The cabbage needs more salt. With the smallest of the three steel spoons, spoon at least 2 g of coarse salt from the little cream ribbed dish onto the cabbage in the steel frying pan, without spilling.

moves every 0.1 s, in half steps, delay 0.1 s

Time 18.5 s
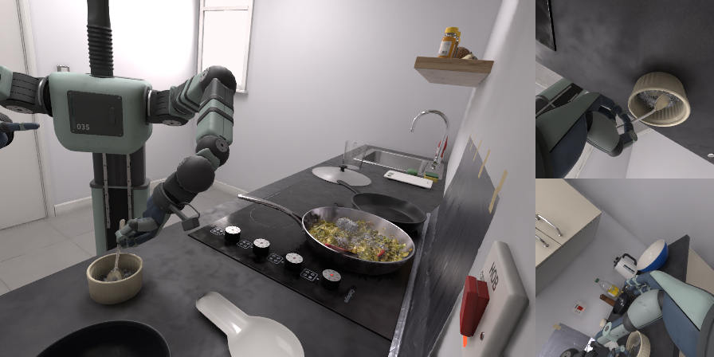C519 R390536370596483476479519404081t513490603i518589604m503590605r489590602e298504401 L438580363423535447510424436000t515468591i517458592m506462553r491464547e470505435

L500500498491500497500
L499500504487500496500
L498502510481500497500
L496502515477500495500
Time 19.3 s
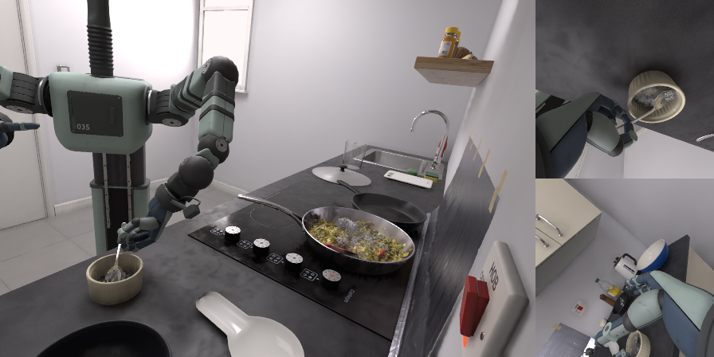C519 R390536370596483476480519404081t513490603i518589604m503590605r489590602e298504401 L437581366424521438504407463000t515468591i517458592m506462553r491464547e470497439

L496504517462502492500
L497502519462502492500
L499502518465500493500
L496500517465500493500
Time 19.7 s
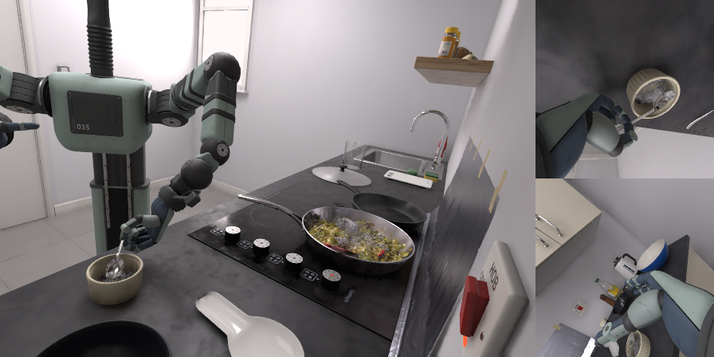C519 R390536370596483476479519404081t513490603i518589604m503590605r489590602e298504401 L436582369425508434499401489000t515468591i517458592m506462553r491464547e472496442

L496500515464500491500
L496498513464500491500
L496494513465500493500
L498490510465500493500
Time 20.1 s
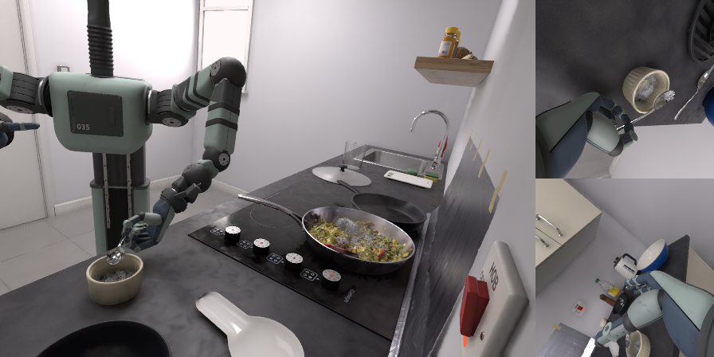C519 R390536370596483476479519404081t513490603i518589604m503590605r489590602e298504401 L436581372425495434494401515000t515468591i517458592m506462553r491464547e476499444

L497488509471500494500
L497490507479502495500
L497492505488502498500
L498496502
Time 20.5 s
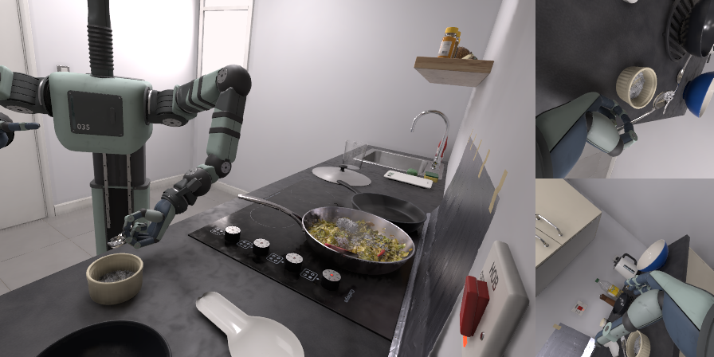C519 R390536370596483476479519404081t513490603i518589604m503590605r489590602e298504401 L436579373425486436490406531000t515468591i517458592m506462553r491464547e479503445

hold
hold
hold
hold
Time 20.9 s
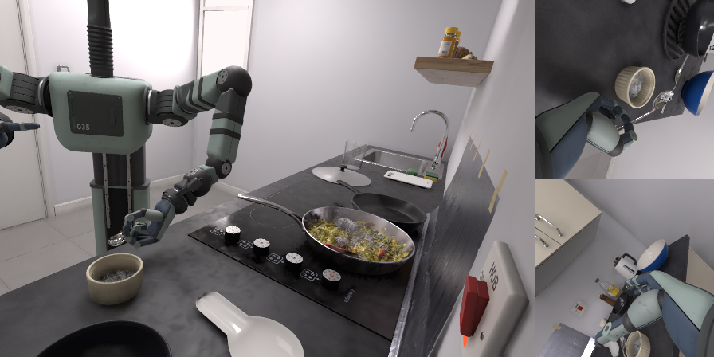C519 R390536370596483476479519404081t513490603i518589604m503590605r489590602e298504401 L436579373425486436491406532000t515468591i517458592m506462553r491464547e479503445

hold
L498500502
hold
hold
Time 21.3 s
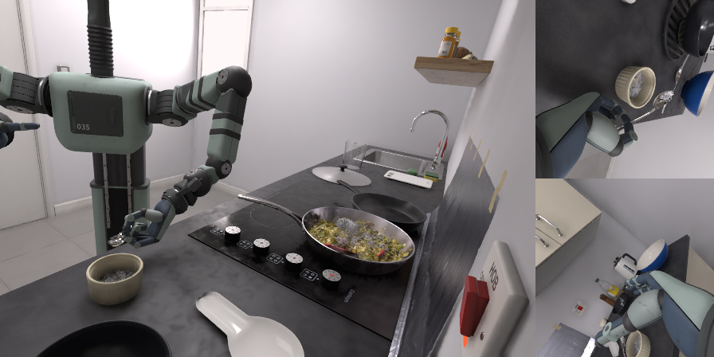C519 R390536370596483476479519404081t513490603i518589604m503590605r489590602e298504401 L436579373425486436491406532000t515468591i517458592m506462553r491464547e479503445

hold
hold
hold
hold
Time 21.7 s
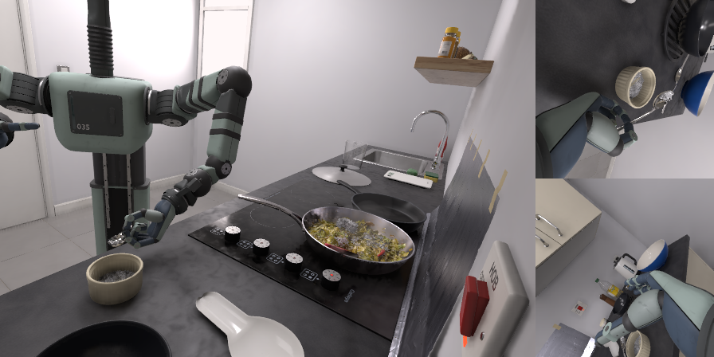C519 R390536370596483476479519404081t513490603i518589604m503590605r489590602e298504401 L436579373425486436491406532000t515468591i517458592m506462553r491464547e479503445

hold
hold
hold
hold
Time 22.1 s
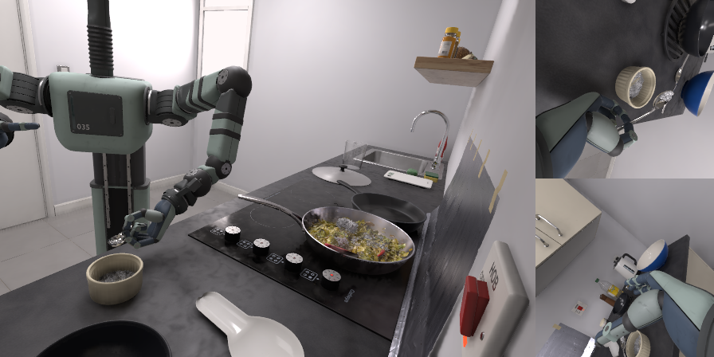C519 R390536370596483476479519404081t513490603i518589604m503590605r489590602e298504401 L436579373425486436491406532000t515468591i517458592m506462553r491464547e479503445

hold
hold
hold
hold
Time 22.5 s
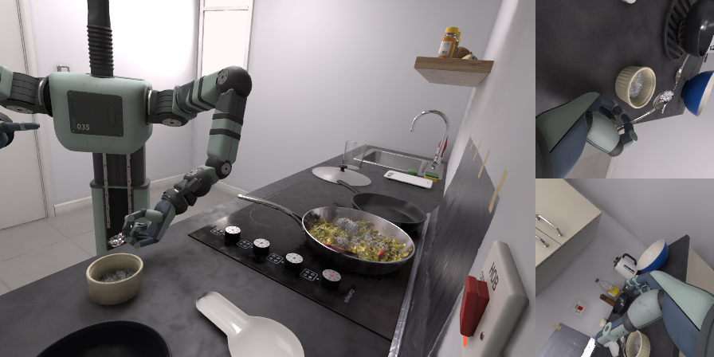C519 R390536370596483476479519404081t513490603i518589604m503590605r489590602e298504401 L436579373425486436491406532000t515468591i517458592m506462553r491464547e479503445

hold
hold
Lt504489493i501507495
hold
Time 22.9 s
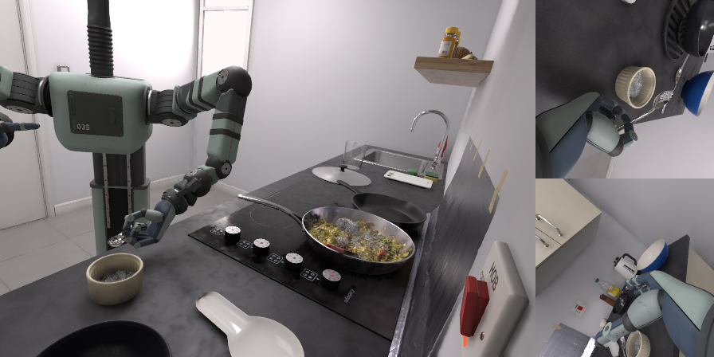C519 R390536370596483476479519404081t513490603i518589604m503590605r489590602e298504401 L436579373425486436491406532000t516468591i517458592m506462553r491464547e479503445

hold
Lt502489494i501507497
hold
hold
